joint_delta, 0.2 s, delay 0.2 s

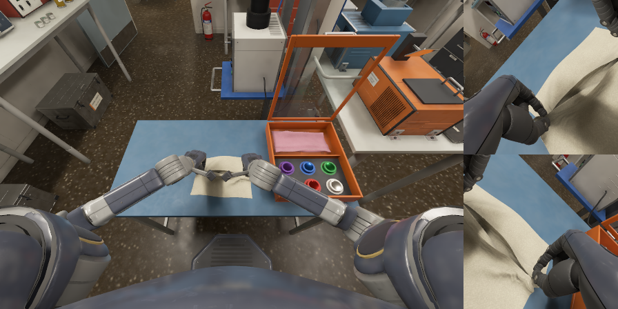R joints 53 33 -107 110 1 -77 56, 406 -59 41, 0 0 -100, 99 13 0, 0, tips 16 42 122, 18 52 123, 7 45 63, -10 43 56, -22 42 51. L joints 68 44 -114 112 14 -63 46, 418 124 39, 0 0 -100, -97 25 0, 0, tips 15 -39 123, 17 -53 123, 7 -45 63, -11 -43 56, -22 -42 51. Torso joints 618. Base. Head 0 58. Camera 102 0 665, 53 0 -85, 0 -100 0

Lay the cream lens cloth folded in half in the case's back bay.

R499504504503508501491501t500500503i499500502m500499512r500497510l501497508 L499505503505510499493500t501488496i501510496m500500501r500500500l501501501 B500500500
